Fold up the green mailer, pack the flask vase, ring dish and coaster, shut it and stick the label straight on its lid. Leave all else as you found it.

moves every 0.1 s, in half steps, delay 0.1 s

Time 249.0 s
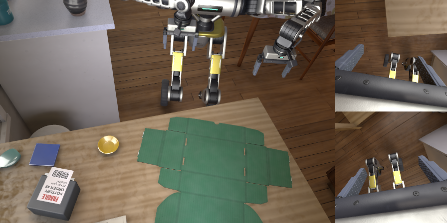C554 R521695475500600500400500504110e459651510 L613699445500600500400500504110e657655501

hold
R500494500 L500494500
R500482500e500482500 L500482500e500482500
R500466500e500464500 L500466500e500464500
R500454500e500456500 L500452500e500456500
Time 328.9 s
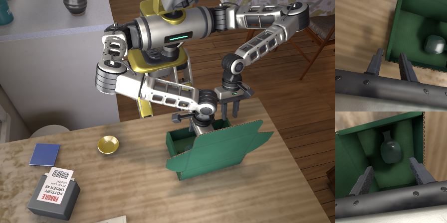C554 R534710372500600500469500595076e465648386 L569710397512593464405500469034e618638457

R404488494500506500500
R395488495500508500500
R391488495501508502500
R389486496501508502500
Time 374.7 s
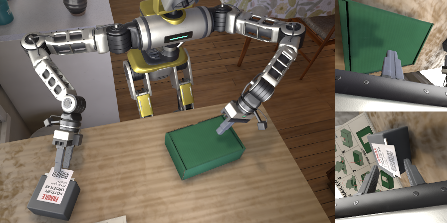C554 R422716343486557419510582557054e387674445 L555707378454586480420450467000e619654450

R497500486
hold
hold
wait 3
R498500501
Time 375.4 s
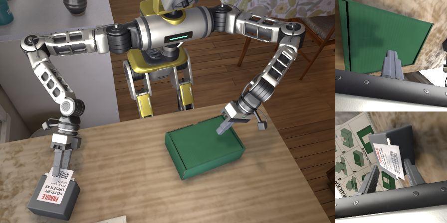C554 R422716340486557419510582557054e388674442 L555707378454586480420450467000e619654450

hold
hold
hold
R500500500500500500460
R500500500500500500460
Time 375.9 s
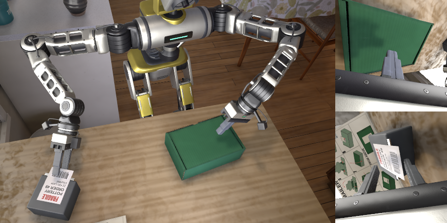C554 R422716340486557419510582556049e388674442 L555707378454586480420450467000e619654450

R500500500500500500467
hold
hold
hold
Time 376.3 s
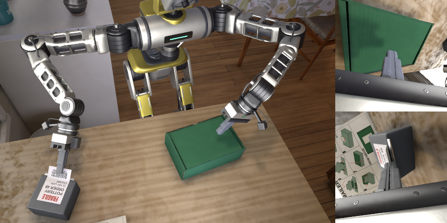C554 R422716340486557419510582556000e388674442 L555707378454586480420450467000e619654450

hold
hold
hold
hold
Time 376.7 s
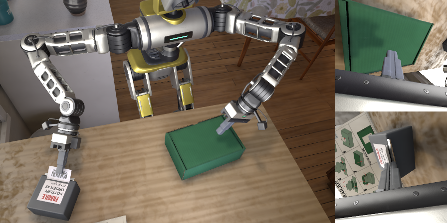C554 R422716340486557419510582556000e388674442 L555707378454586480420450467000e619654450

R500496500
R500486500
R498474496502500499500
R499464494504500498500
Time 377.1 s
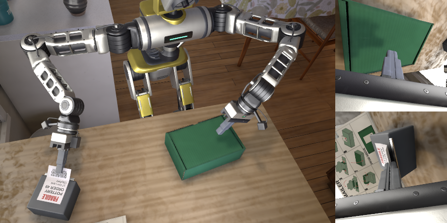C554 R422714340486558419510582557000e388674442 L555707378454586480420450467000e619654450

R499458489506500499500
R498454488508500498500
R497448486510500497500
R497442486512500498500
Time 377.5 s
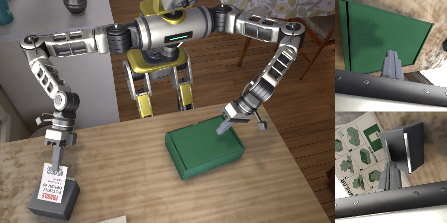C554 R421705338487562423511579561000e388673441 L555707378454586480420450467000e619654450

R498440488515500499500
R499440489515500499500
R500454491511500499500
R500478496
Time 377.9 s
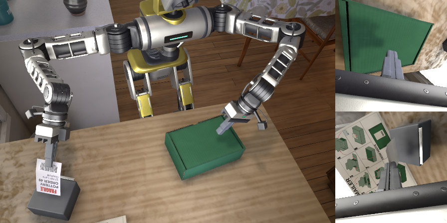C554 R421692335488570430512572569000e390671434 L555707378454586480420450467000e619654450

hold
hold
R535500511500496500500 L529494487494496497500
R571502523500490500500 L558486473488494495500
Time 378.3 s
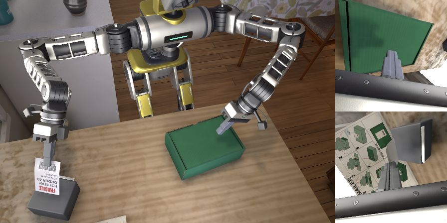C554 R421691335488571430512571570000e390671432 L556707378454587480420450467000e619654450

R596500531500488500500 L572484469486492494500
R604502533500488500500 L566486471486492494500
R608502533500486500500 L541492483491494496500
R609502535500486500500
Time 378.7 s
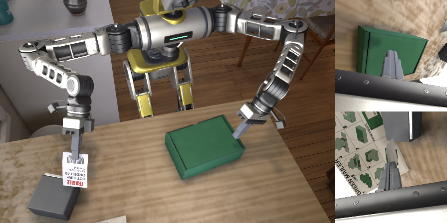C554 R442691342494570429505571570000e392670428 L570703372459586469420450467000e623654454

R607502536500486500500
R606502534502486499500e534480445
R606502534502484499500e540476443
R607500536500484500500e547476439 L500500500
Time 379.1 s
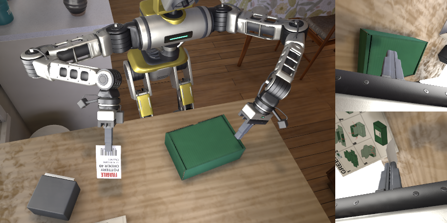C554 R466691350502571429498571571000e398667416 L570703372460586468420450467000e623654455

R607502536500486500500e558474435
R609502535500486500500
R609502535500486500500
R607502536502486499500
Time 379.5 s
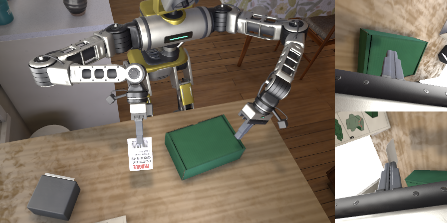C554 R490691357509570430490571570000e411661402 L571703372460586468420450467000e623654455

R607502536502486499500
R607500536500486500500
R607500536499484498500e596480463
R607500536499484498500e598480471
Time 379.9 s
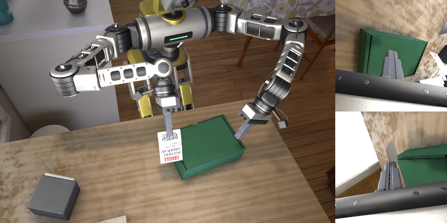C554 R513692365517571431483571569000e431657390 L571703372460586468420450467000e623654455

R607502536500486500500
R606502534500486500500
R597502532500486500500
R581500529500488500500
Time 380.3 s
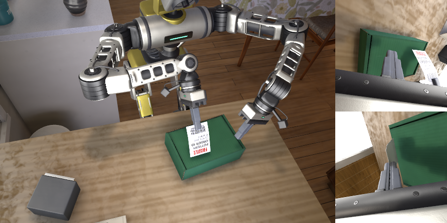C554 R537692373524571433476571566000e453654384 L571703372460586468420450467000e623654455

R548500518
R516500505
hold
R500500500501498497500
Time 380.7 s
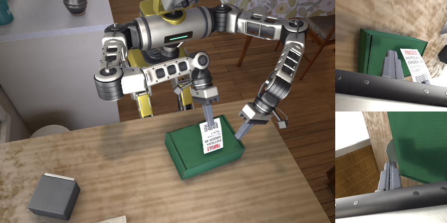C554 R545692376526571434473571565000e464653384 L570703372460586468420450467000e623654455

hold
hold
R500514500
R501530502
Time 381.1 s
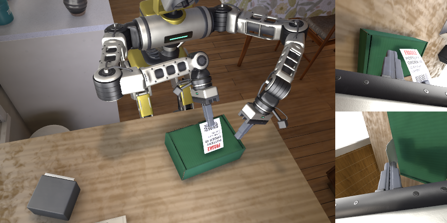C554 R545692376528571435473571565000e464654384 L570703372460586468420450467000e623654455

R500532504498500501500
R498524508497500499500
R494520514495500498500
R492522518494500497500 L495500498
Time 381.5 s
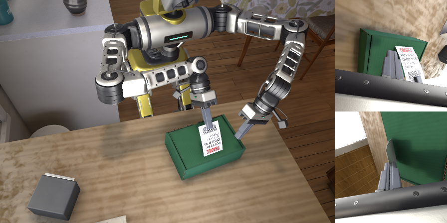C554 R545698377528569434474572564000e464657384 L571703372460586468420450467000e623654455

R492526520494500497500 L472506490
R492526520492500498500 L448514483
R492528518492500498500 L435516480
R492530515492500498500 L435516480e464494462
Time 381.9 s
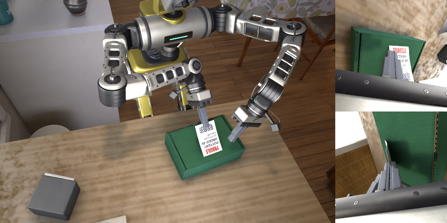C554 R543704382529565430475576560000e466659383 L563705369460586468420450467000e620654451

R495530512494500497500 L440522480e463494465
R496530509494500497500e512512501 L448528483
R497532506492500498500 L461532487
R500530504492500498500 L476534490
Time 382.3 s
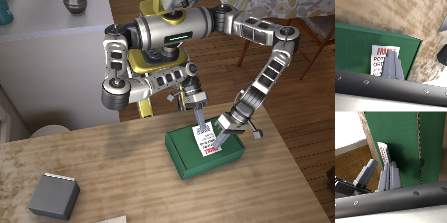C554 R542711384531559426477581555000e469663383 L550711365460586468420450467000e611654442

R499520503 L488532495
L496524500
L500512500
hold
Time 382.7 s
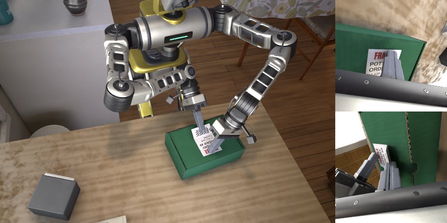C554 R542714385531558424478582553000e469665383 L548716364460586468420450467000e610656441

R500500500500500500500
hold
R500500500500500500518
R500498500
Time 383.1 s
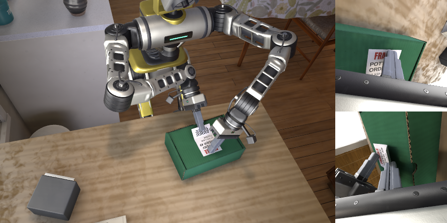C554 R542714385531557424478582553000e470665383 L548716364459586468420450467000e610656441

R499492503
R496484514e506476503
R488474524e508456507
R476466522e491458505
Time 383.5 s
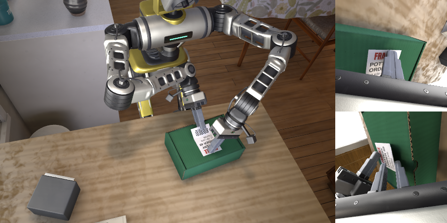C554 R541711387531557424478582553018e470660384 L548716364459586468420450467000e610656441

R464460513505500502500 L501504502
R449454498508500502500 L497492511
R438450486512500505500 L492480523
R430450476515500508500 L486482537
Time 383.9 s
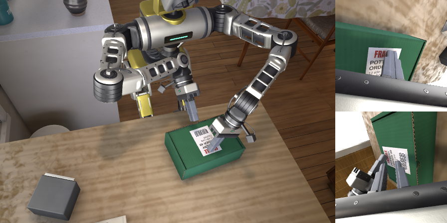C554 R532702388531561427477579556018e463655384 L548715366460586468420450467000e611656441

R430454467518500508500 L482498543
R434460465518500508500 L487516532
R440464468517502507500 L495522512
R465478480511502503500 L499518503
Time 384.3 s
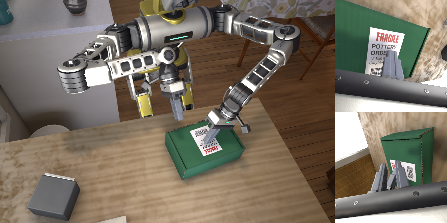C554 R516692380526573437472568567018e434651390 L545716373460586468420450467000e613653444

L499504503
R499500498 L495492512
L490480524
L485482535
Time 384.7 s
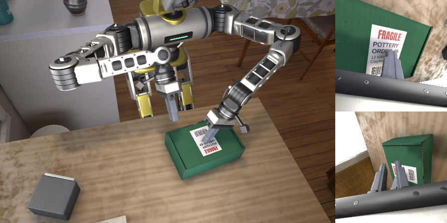C554 R514691380526574438472567569018e432651391 L543714375460586468420450467000e614652445

L482498543e505478513
L487516532
L495524512
L499518503
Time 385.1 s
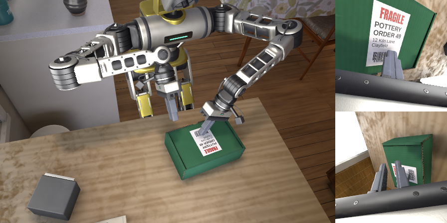C554 R514691380526574438472567569018e432651391 L541716382460586468420450467000e614650446

L500506500
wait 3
R502500499
R501500497
hold
hold
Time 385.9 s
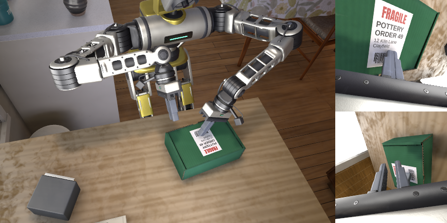C554 R514691379526574438472567568018e432651391 L541716382460586468420450467000e614650446

hold
R500500500500500500540 L507478505500500500540
R500500500500500500540 L519450515500500500540
R500500500500500500531 L538442534500500500540
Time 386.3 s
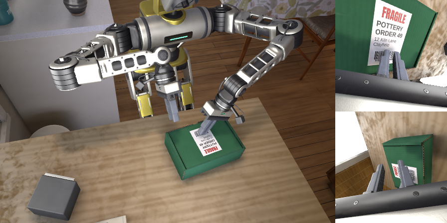C554 R514691379526574438472567569044e432651391 L542713383460586468420450467024e615649447

L554450555500500500521
L563456564e550486582
L564456565
L564458565
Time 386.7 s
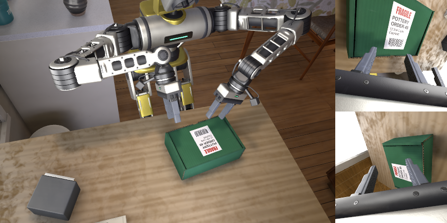C554 R514691379526574438472567569060e432652391 L554702394460585467420450467060e624646461

L563458564
L560460561
L551466552
L530482531
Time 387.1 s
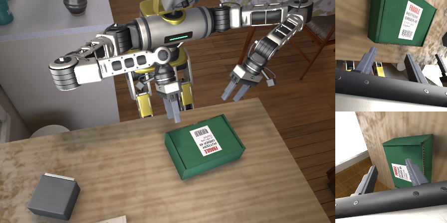C554 R514691379526574438472567569060e431652391 L567693408459585467420449467060e633648481

L510494510
hold
hold
hold
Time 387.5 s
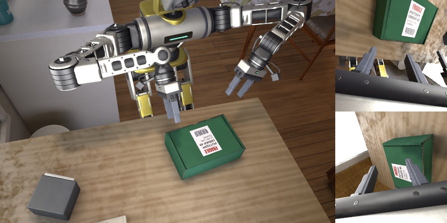C554 R514691379526574438472567569060e432652391 L570692411460586468420450467060e635649486

hold
hold
hold
hold
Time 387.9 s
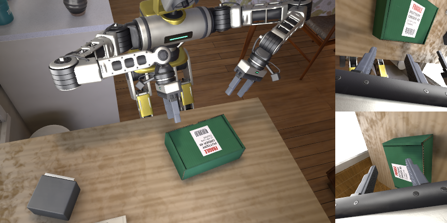C554 R514691379526574438472567569060e432651391 L570692411460586468420450467060e635649486

hold
hold
hold
hold
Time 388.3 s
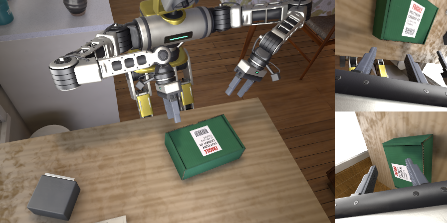C554 R514691379526574438472567569060e432651391 L570692411460586468420450467060e635649486

done
